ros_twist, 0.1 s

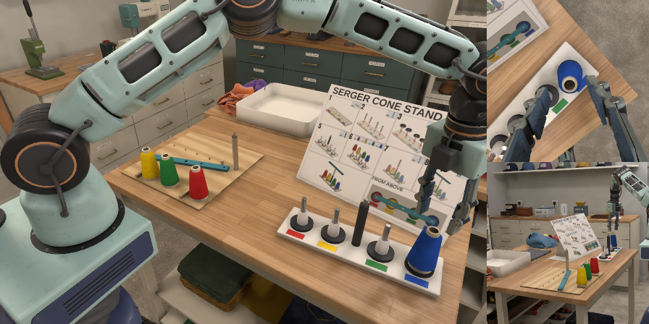R 453 -502 170, 8 -4 -100, -46 -89 0, 54. Base. Camera -137 -479 597, 67 50 -54, 58 -81 -3

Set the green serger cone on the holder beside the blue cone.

twist: {linear: {x: -0.029, y: 0.188, z: 0.135}, angular: {x: 0.04, y: 0.03, z: 0.01}}
gripper: {position: 0.056}
cmd_vel: {linear: {x: 0.000, y: 0.000}, angular: {z: 0.00}}
